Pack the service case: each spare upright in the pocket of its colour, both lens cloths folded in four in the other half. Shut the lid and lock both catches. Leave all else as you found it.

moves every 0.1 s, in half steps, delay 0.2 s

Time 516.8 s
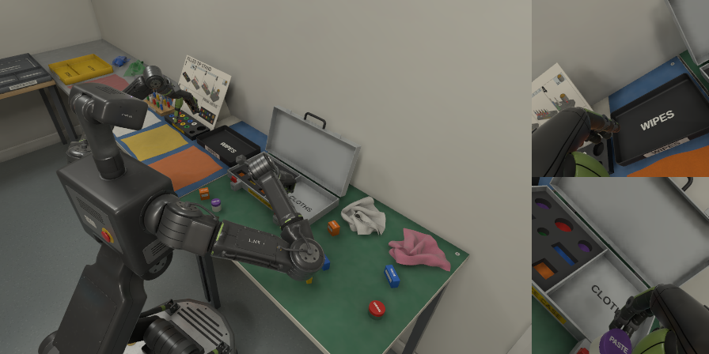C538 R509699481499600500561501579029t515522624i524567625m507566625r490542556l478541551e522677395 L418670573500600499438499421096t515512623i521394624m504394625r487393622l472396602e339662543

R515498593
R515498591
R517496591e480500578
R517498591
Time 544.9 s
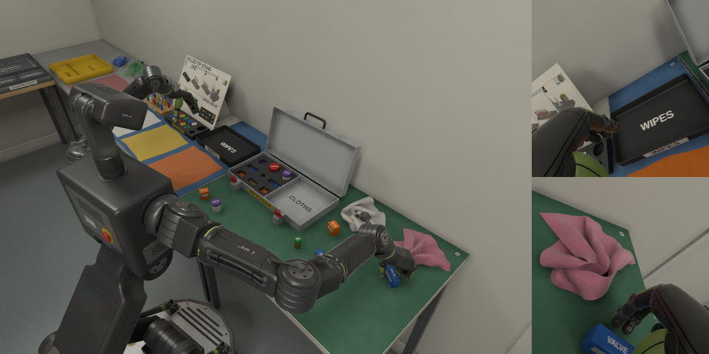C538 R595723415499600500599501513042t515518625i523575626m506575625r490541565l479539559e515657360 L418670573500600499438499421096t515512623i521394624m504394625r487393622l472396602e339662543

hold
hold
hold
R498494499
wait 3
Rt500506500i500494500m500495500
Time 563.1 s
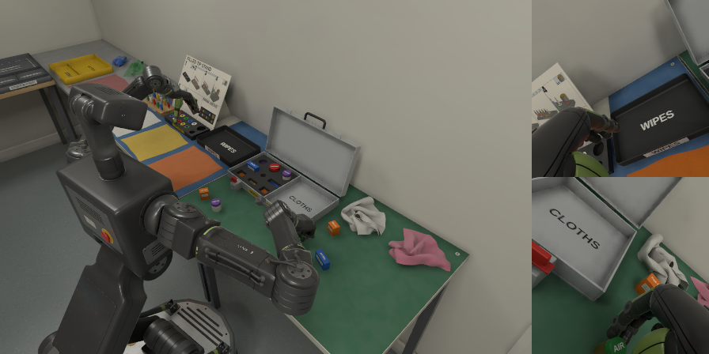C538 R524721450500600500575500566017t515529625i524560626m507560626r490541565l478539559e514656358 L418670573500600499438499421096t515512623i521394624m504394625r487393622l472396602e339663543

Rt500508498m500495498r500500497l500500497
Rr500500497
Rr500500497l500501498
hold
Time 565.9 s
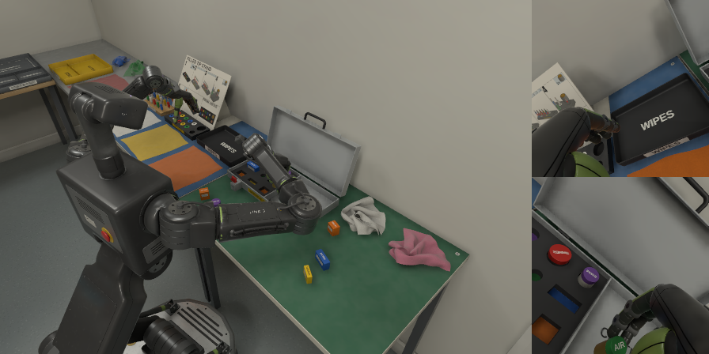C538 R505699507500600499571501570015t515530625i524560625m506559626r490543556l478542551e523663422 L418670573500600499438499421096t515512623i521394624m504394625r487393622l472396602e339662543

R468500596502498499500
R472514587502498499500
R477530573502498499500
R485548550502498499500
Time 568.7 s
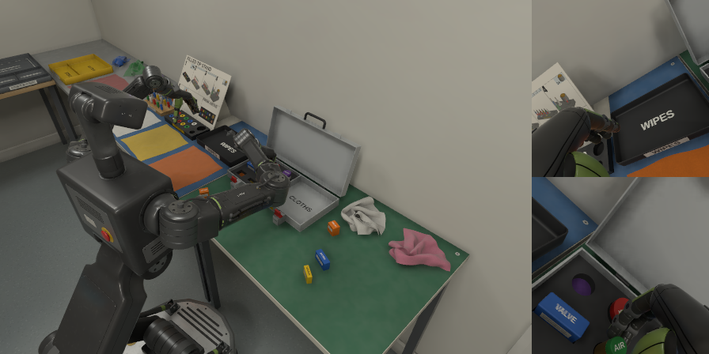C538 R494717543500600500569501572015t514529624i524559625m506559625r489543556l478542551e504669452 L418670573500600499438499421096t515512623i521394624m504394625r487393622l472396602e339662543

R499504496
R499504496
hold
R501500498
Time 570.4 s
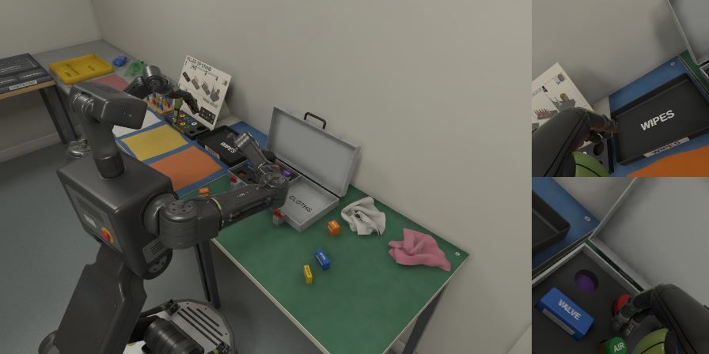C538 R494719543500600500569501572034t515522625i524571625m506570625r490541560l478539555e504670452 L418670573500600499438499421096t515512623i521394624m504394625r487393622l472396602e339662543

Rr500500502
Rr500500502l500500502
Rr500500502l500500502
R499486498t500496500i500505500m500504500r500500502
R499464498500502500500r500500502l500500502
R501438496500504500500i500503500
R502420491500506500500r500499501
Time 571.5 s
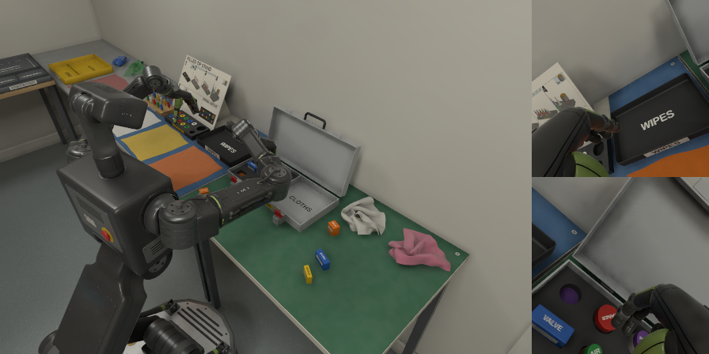C538 R495704541500600500572500569041t515519625i524575625m506575625r490540566l478539560e506662452 L418670573500600499438499421096t515512623i521394624m504394625r487393622l472396602e339662543

R545498398500510500500
R544500397499510502500
R544502397499508502500
R544500397498508501500
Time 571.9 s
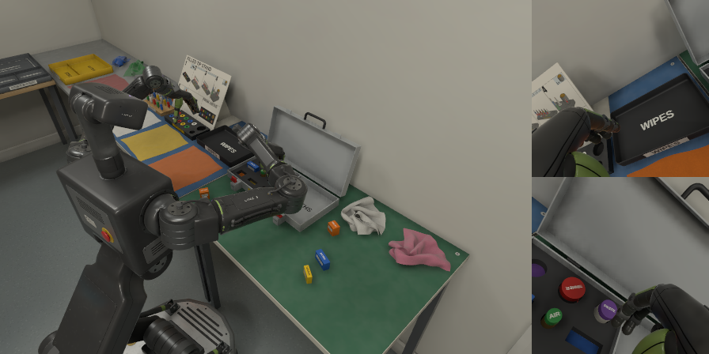C538 R503701523500600501577499564041t515519625i524575625m506575625r490540566l478539560e517663436 L418670573500600499438499421096t515512623i521394624m504394625r487393622l472396602e339662543

R544500397498510501500
R544500397500510500500
R544500397500510500500
R543500399498508501500
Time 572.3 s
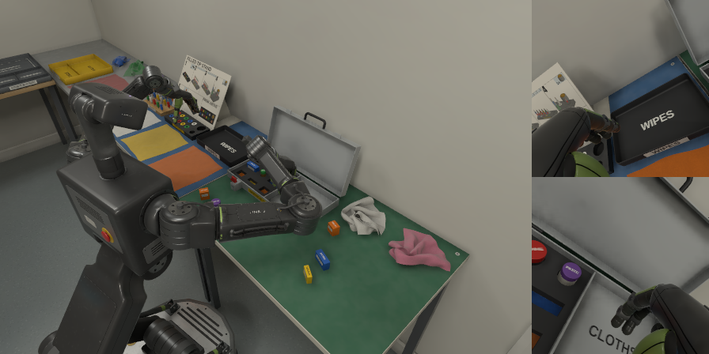C538 R513701501500600500581500558041t515519625i524575625m506575625r490540566l478539560e524663416 L418670573500600499438499421096t515512623i521394624m504394625r487393622l472396602e339662543

R543500399498508501500
R543498399500510500500
R543498399500510500500
R542500397498510501500
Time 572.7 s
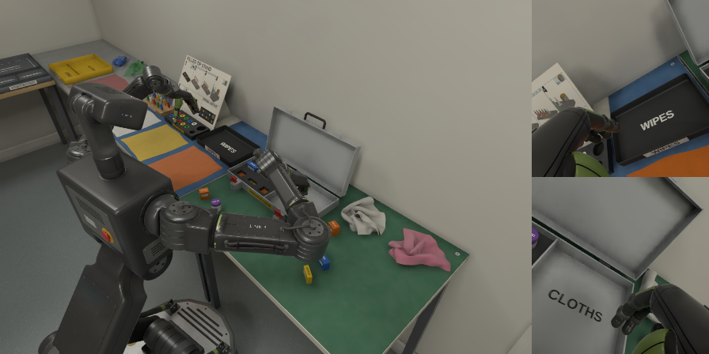C538 R523702479500600500585500553041t515519625i524575625m506575625r490540566l478539560e526661392 L418670573500600499438499421096t515512623i521394624m504394625r487393622l472396602e339662543

R542500397499510502500
R543498399501508502500
R541502401500508500500
R540508404500510500500
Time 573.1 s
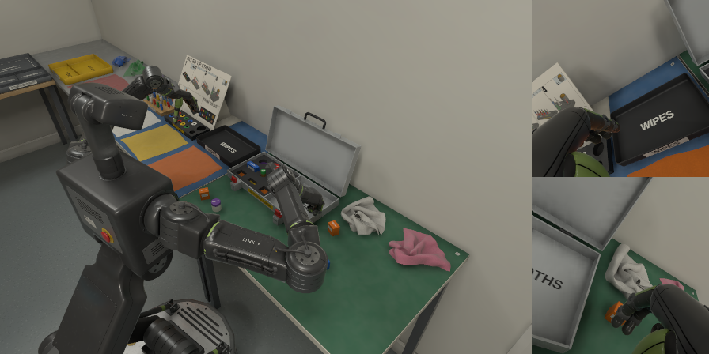C538 R533702458499600500589500546041t515519625i524575625m506575625r490540566l478539560e520657369 L418670573500600499438499421096t515512623i521394624m504394625r487393622l472396602e339662543

R532522421500510500500
R524538444500508500500
R515546463499506498500
R508542477499504498500
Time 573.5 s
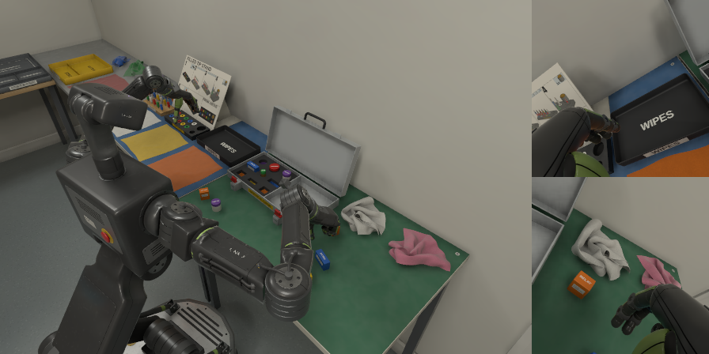C538 R541703440499600501591500541041t515519625i524575625m506575625r490540566l478539560e509651351 L418670573500600499438499421096t515512623i521394624m504394625r487393622l472396602e339662543

R505526486500504500500
R501510496
hold
hold
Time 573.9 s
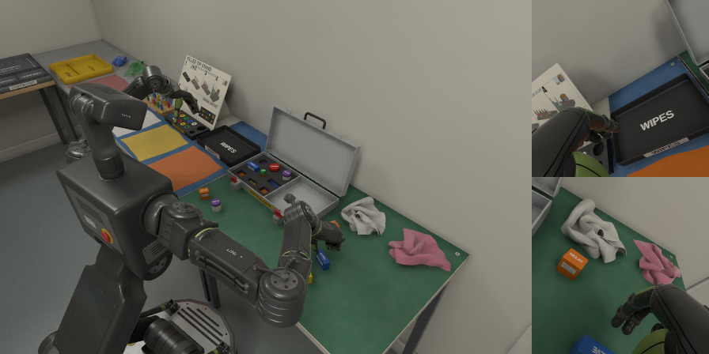C538 R544713432500600500593500537041t515519625i524575625m506575625r490540566l478539560e507649348 L418670573500600499438499421096t515512623i521394624m504394625r487393622l472396602e339662543

hold
hold
hold
R496498501
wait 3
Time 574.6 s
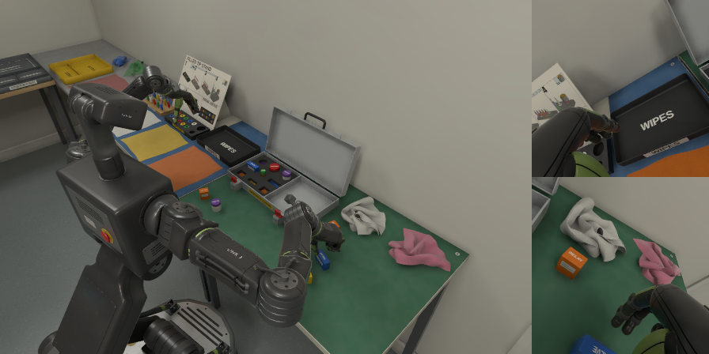C538 R544713432499600500593500537041t515519625i524575625m506575625r490540566l478539560e507649348 L418670573500600499438499421096t515512623i521394624m504394625r487393622l472396602e339662543

R498504499
R498510499
R496518499499500498500
R498524499
R498528499
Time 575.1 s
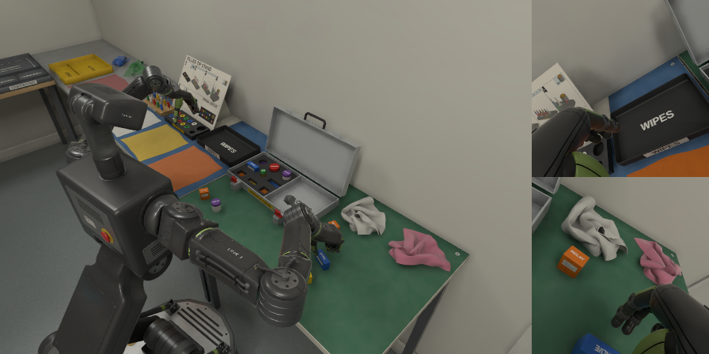C538 R544714433499600500593500537041t515519625i524575625m506575625r490540566l478539560e507650348 L418670573500600499438499421096t515512623i521394624m504394625r487393622l472396602e339662543

R498528499
R498520499
R498510499
hold
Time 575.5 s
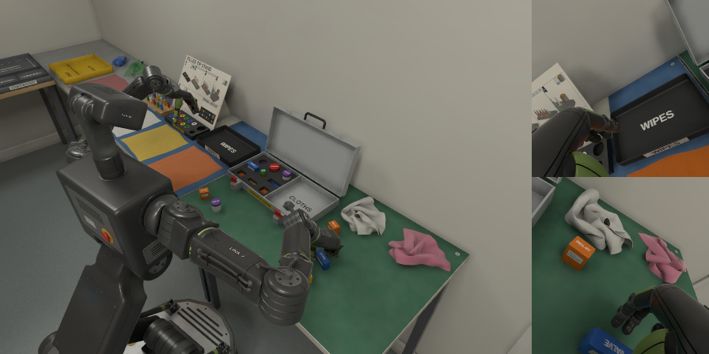C538 R543721432500600500593500537041t515519625i524575625m506575625r490540566l478539560e508650350 L418670573500600499438499421096t515512623i521394624m504394625r487393622l472396602e339662543

R498500501
hold
hold
Rt500506500i500495500m500495500
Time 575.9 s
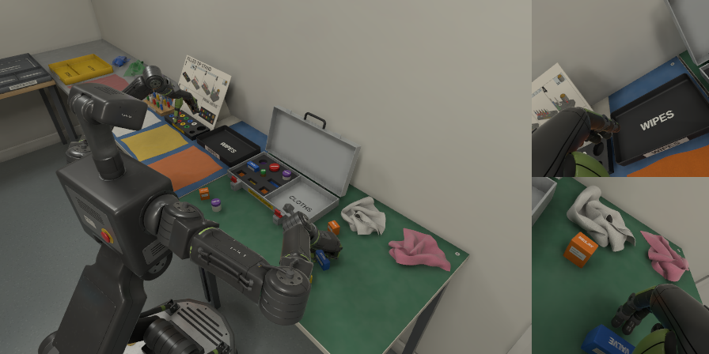C538 R543723432500600500593500537041t515519625i524575625m506575625r490540566l478539560e509651350 L418670573500600499438499421096t515512623i521394624m504394625r487393622l472396602e339662543

hold
Rt500506500i500495500m500495500
Rt500505500i500495500m500495500
Rt500505500i500495500m500495500
Rt500505500i500494500m500495500
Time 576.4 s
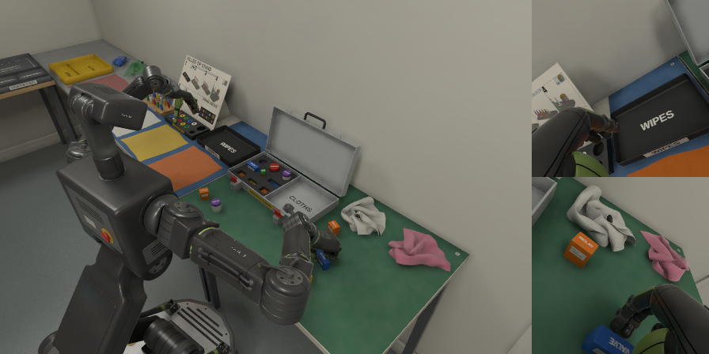C538 R543723432500600500593500537030t515525625i524570625m506570625r490540566l478539560e509651350 L418670573500600499438499421096t515512623i521394624m504394625r487393622l472396602e339662543

Rt500505500i500494500m500495500
Rt500500499i500494500m500495500
Rt500502499i500498499m500499499
Rt501508498i499497499m500498499l501500499
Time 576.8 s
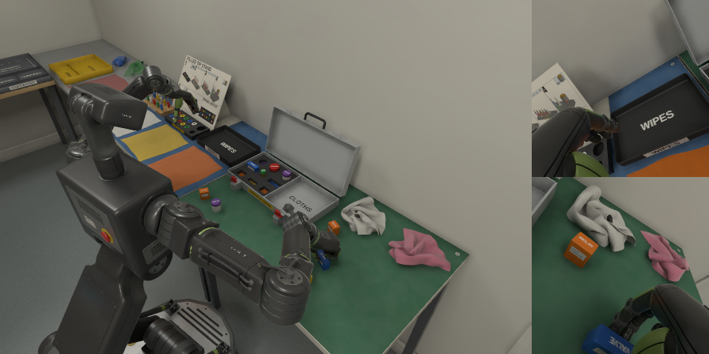C538 R543723432500600500593500537020t515529625i524563626m506564626r490540566l478539560e509651350 L418670573500600499438499421096t515512623i521394624m504394625r487393622l472396602e339662543

Rt501515496i499496498m500497498r500500497l501500497
Rt502517496i499494498m500494498
Rt502515496i499493498r500500497l501500497
Rr500500497l501500497
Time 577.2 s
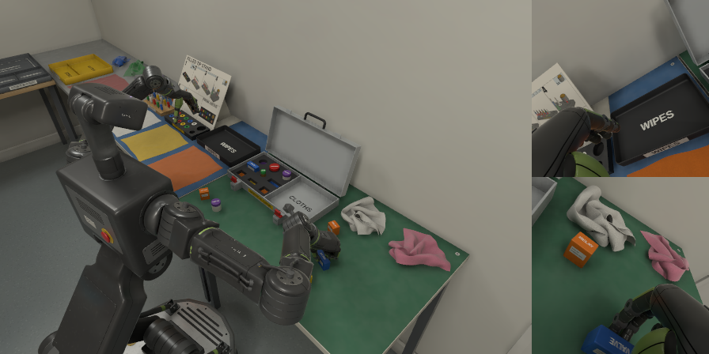C538 R543723432500600500593500537018t515530624i524562626m506563625r490540565l479539559e509651350 L418670573500600499438499421096t515512623i521394624m504394625r487393622l472396602e339662543

Rt501513496
Rr500500497l500500498
hold
Rr500501497l500501498
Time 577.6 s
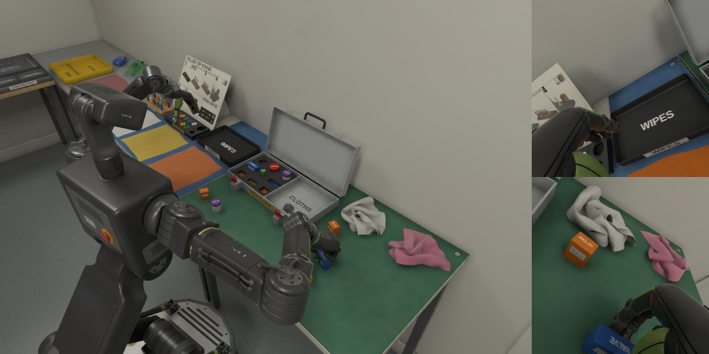C538 R543723432500600500593500537018t515531624i524563626m506563625r490540560l479539554e509651350 L418670573500600499438499421096t515512623i521394624m504394625r487393622l472396602e339662543

hold
hold
Rr500501499l500501499
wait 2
R498476499500498500500t502513496r499501499l500501499
R498452501500496500500
R498428501500494500500
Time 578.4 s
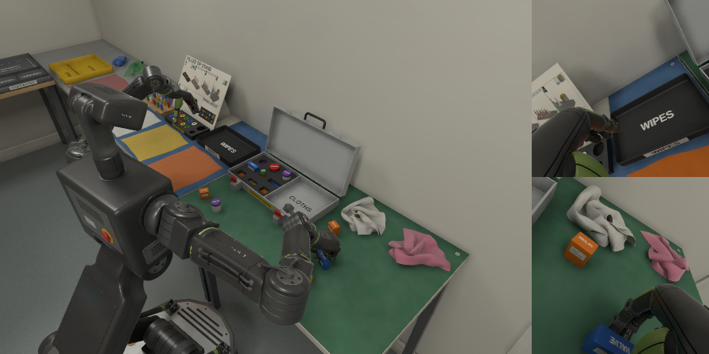C538 R543723432500600500593500537018t515531624i524563626m506563625r490541557l478541552e509651350 L418670573500600499438499421096t515512623i521394624m504394625r487393622l472396602e339662543

R497414503500494500500r500501499
R492420517500494500500
R485436535498494501500
R476462563498492501500
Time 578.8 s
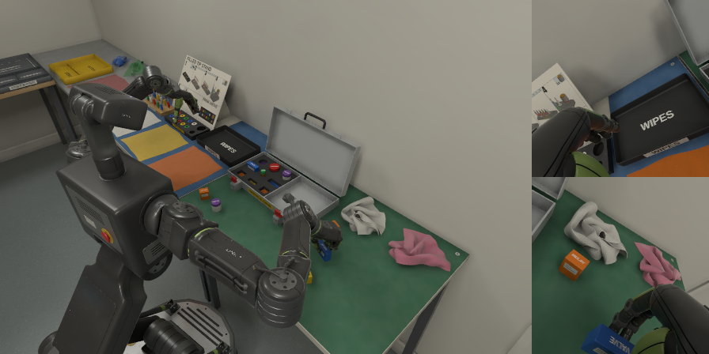C538 R543709433500600500592500540018t515531624i524563626m506563625r490542556l478542551e506648347 L418670573500600499438499421096t515512623i521394624m504394625r487393622l472396602e339662543

R467482584500492500500
R464494593500494500500
R462498596500494500500e552530598
R460498596500494500500e545526602
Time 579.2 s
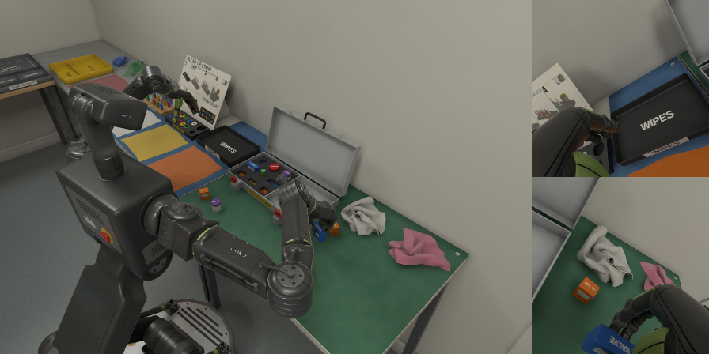C538 R538700445500600500589500545018t515531624i524563626m506563625r490543556l478542551e513653356 L418670573500600499438499421096t515512623i521394624m504394625r487393622l472396602e339662543

R460496596501494498500e537522604
R460498596500492500500
R462498596500492500500
R462496594502492499500
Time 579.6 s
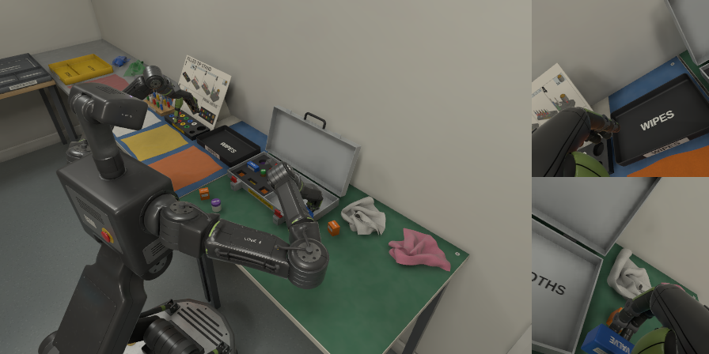C538 R530700466500600500587500549018t515531624i524563626m506563625r490543556l478542551e523659378 L418670573500600499438499421096t515512623i521394624m504394625r487393622l472396602e339662543

R462498594502494499500
R460498594500494500500
R462498594499494498500
R462496594501492498500
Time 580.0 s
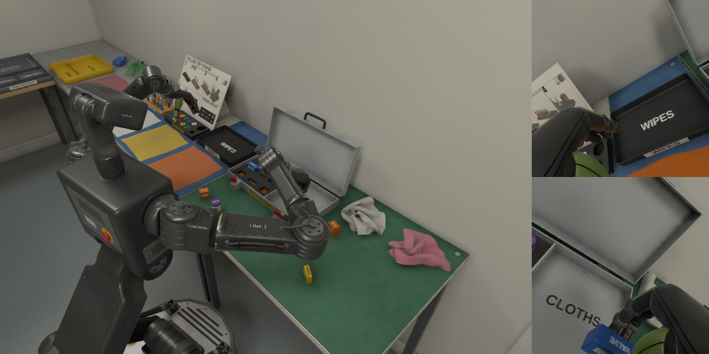C538 R522700486500600500585500553018t515531624i524563626m506563625r490543556l478542551e526662400 L418670573500600499438499421096t515512623i521394624m504394625r487393622l472396602e339663543

R462498594502492499500
R462498594502494499500
R463502591502494499500
R467516582500492500500
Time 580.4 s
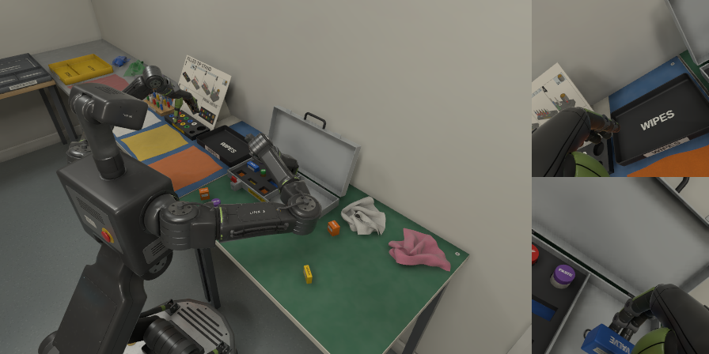C538 R513701507500600499582500558018t515531624i524563626m506563625r490543556l478542551e523663422 L418670573500600499438499421096t515512623i521394624m504394625r487393622l472396602e339663543

R473532568500492500500
R483548544502494499500
R489556526502496499500
R494550514502496499500t501513497i498492498m499493497r500501500
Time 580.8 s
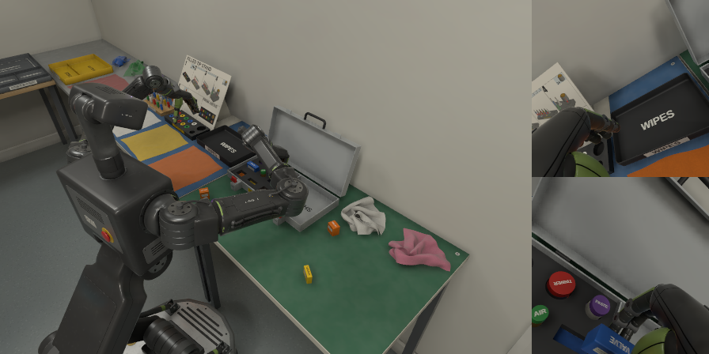C538 R506704525500600498578501562018t515531624i524563626m506563625r490543556l478542551e515664438 L418670573500600499438499421096t515512623i521394624m504394625r487393622l472396602e339663543

R496538509
R499520502
hold
hold
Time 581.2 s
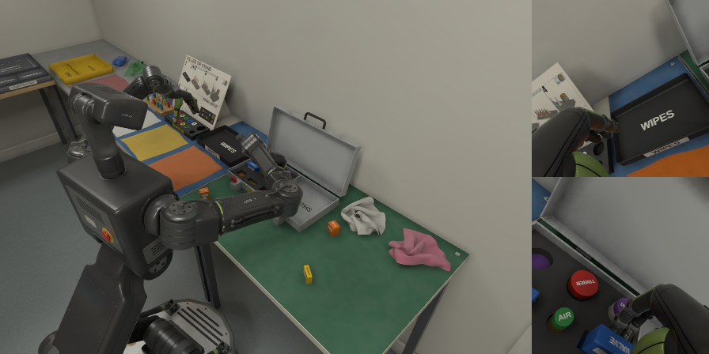C538 R504715530500600499577500564018t515530625i524562626m506563625r490543556l478542551e513669441 L418670573500600499438499421096t515512623i521394624m504394625r487393622l472396602e339663543

hold
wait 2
R503498495
hold
hold
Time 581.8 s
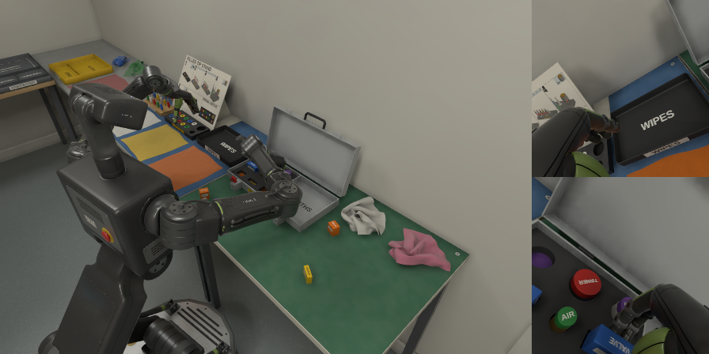C538 R504716530500600499577500564018t515530625i523562626m506563625r490543556l478542551e513670441 L418670573500600499438499421096t515512623i521394624m504394625r487393622l472396602e339663543

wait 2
R501498498500498500500
R502500499
R504502499501498502500
R502502499
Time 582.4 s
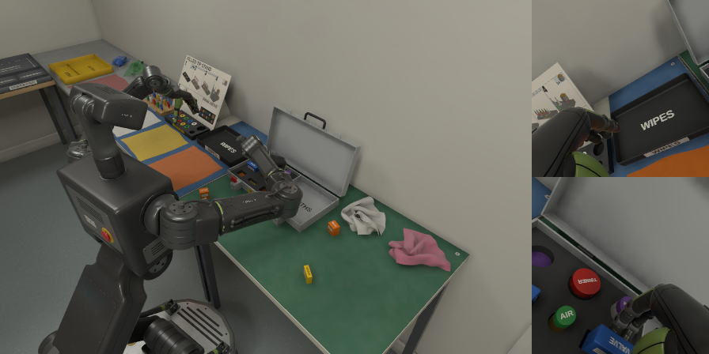C538 R504716530500600499576500565018t515530625i523562626m506563625r490543556l478542551e513670441 L418670573500600499438499421096t515512623i521394624m504394625r487393622l472396602e339663543

R502504499500498500500
R501506498
R501508498
R501508498
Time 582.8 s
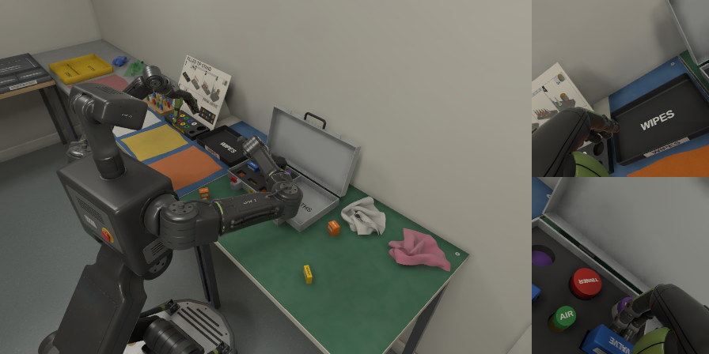C538 R505717530500600499575501566018t515530625i523562626m506563625r490543556l478542551e513670441 L418670573500600499438499421096t515512623i521394624m504394625r487393622l472396602e339663543

R501508496
R501506498t500514496m500495498
R499504498
R499504498
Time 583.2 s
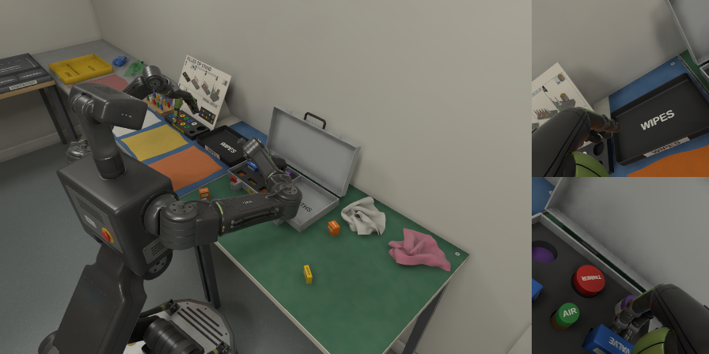C538 R505719530500600499575501566018t515530625i523562626m506562625r490543556l478542551e513671441 L418670573500600499438499421096t515512623i521394624m504394625r487393622l472396602e339663543

R499502496
hold
R501498498
hold
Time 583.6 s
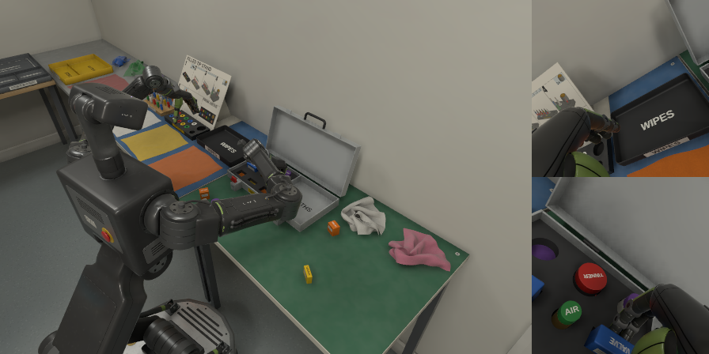C538 R505721530500600499575501566018t514530625i523562626m506563625r490543556l478542551e512672441 L418670573500600499438499421096t515512623i521394624m504394625r487393622l472396602e339663543

hold
hold
Rt500507498i500496499m500497499
Rt501500500i500499500m500499500
Rt500498500i500502500m500502500
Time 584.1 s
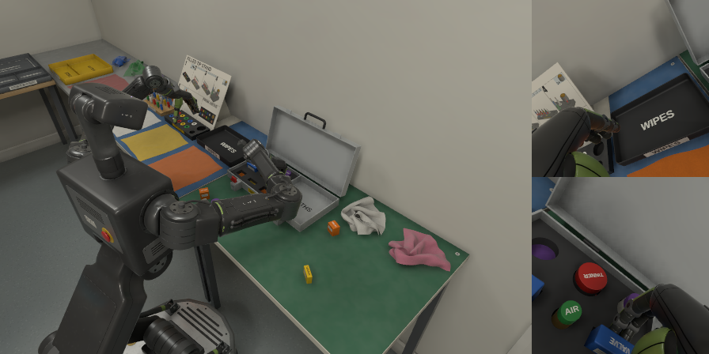C538 R505721530500600499575501566018t514530625i523562626m506563625r490543556l478542551e512672441 L418670573500600499438499421096t515512623i521394624m504394625r487393622l472396602e339663543

Rt500496500i499504500m500504500
Rt500495500i500507500m500507500r500499502l500499501
Rt500497500m500504500r500496504l501497503
Ri500502500r500499505l500499504
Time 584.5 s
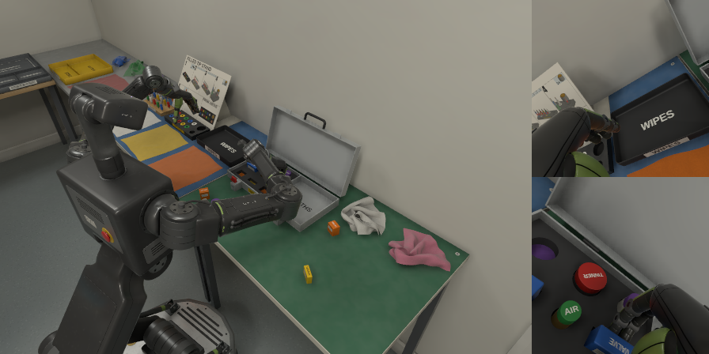C538 R505721530500600499575501566023t515527625i523564626m506565625r490543556l478542551e512672441 L418670573500600499438499421096t515512623i521394624m504394625r487393622l472396602e339663543

Rr500499503l500499503
Ri500499499r500500502l500501504
Rr500500502
Rt501501500r500500502
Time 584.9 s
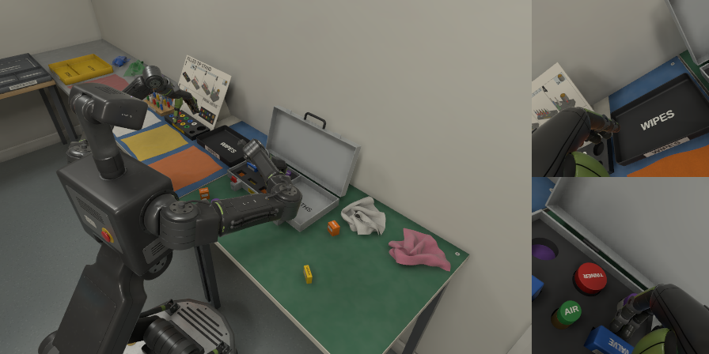C538 R505721530500600499575501566030t514524625i523569626m506569625r490541561l478540555e512672441 L418670573500600499438499421096t515512623i521394624m504394625r487393622l472396602e339663543

Rr500500502l500500501
Rr500500502
R499488496502502499500t500497499i500503500m501503500r500500502
R499466496502504499500r500500502l501499501
R501444496500506500500
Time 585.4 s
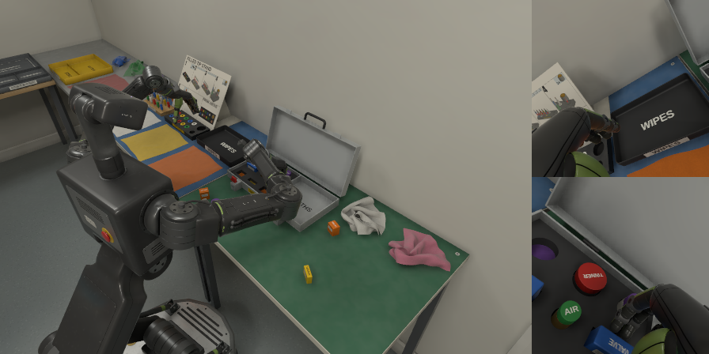C538 R505721530500600499575501566029t515525625i523568625m506569625r490541564l478540558e512672441 L418670573500600499438499421096t515512623i521394624m504394625r487393622l472396602e339663543

R502428491500508500500t500499500
R503432474500510500500l500499501
R512452445500512500500
R517476419500512500500
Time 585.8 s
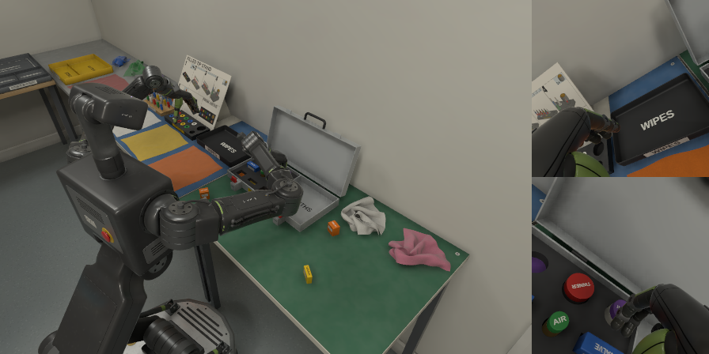C538 R505711530500600500578500562035t515522624i523571625m507572625r490540566l479539559e513667441 L418670573500600499438499421096t515512623i521394624m504394625r487393622l472396602e339663543

R521490405501512502500e532506429
R522498399499512502500e529510424
R521500397498512501500
R521500397500512500500
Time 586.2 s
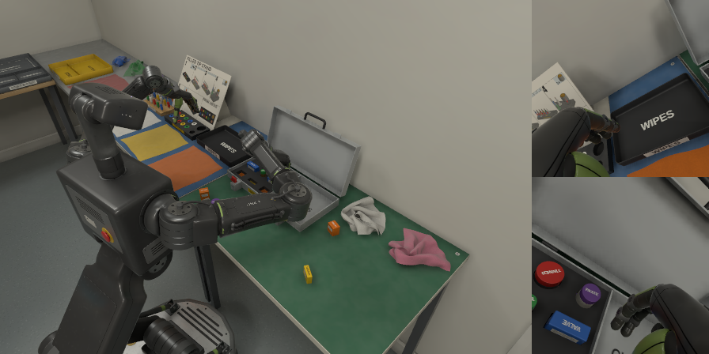C538 R508704515500600501583500555035t515522624i523571625m507572625r490541566l478539560e519665430 L418670573500600499438499421096t515512623i521394624m504394625r487393622l472396602e339663543

R521502395500512500500
R521500397498512501500
R519500397498512501500
R520500399499512502500
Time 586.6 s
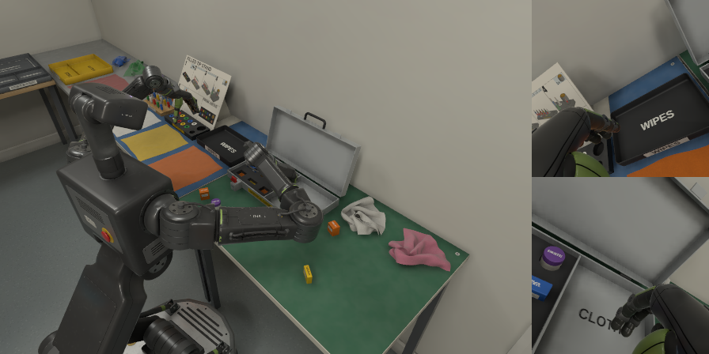C538 R513704496500600501587499549035t515522624i523571625m507572625r490541566l478539560e525665411 L418670573500600499438499421096t515512623i521394624m504394625r487393622l472396602e339662543

R522500399499512502500
R521498397500512500500
R519498397500512500500
R520498399498512501500
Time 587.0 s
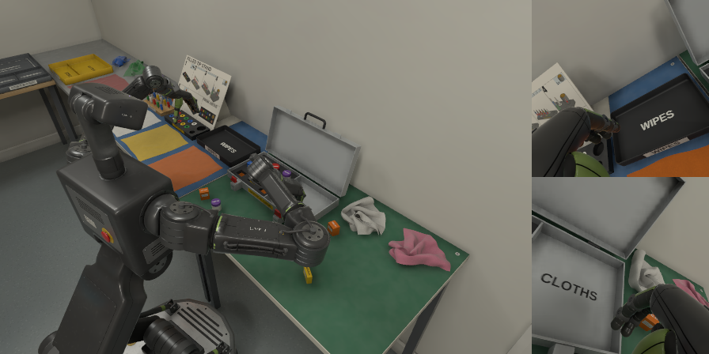C538 R518704472500600500592500540035t515522624i523571625m507572625r490541566l478539560e525663390 L418670573500600499438499421096t515512623i521394624m504394625r487393622l472396602e339663543

R520500401498512501500
R520500399500512500500
R518498400500512500500
R518500402500512500500
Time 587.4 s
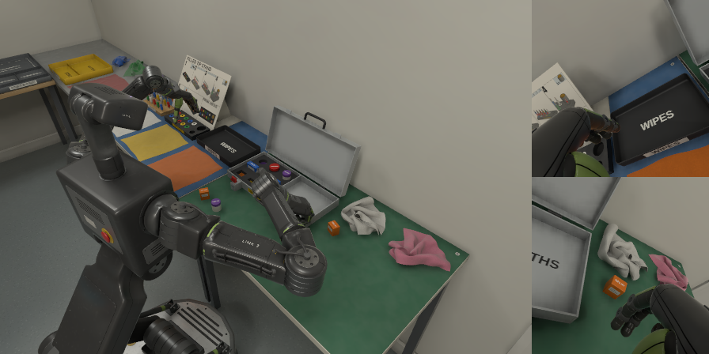C538 R523704450500600500595500531035t515522624i523571625m507572625r490541566l478539560e519657367 L418670573500600499438499421096t515512623i521394624m504394625r487393622l472396602e339663543

R519506403500512500500
R516516415500510500500
R512530437500510500500
R507538459500508500500
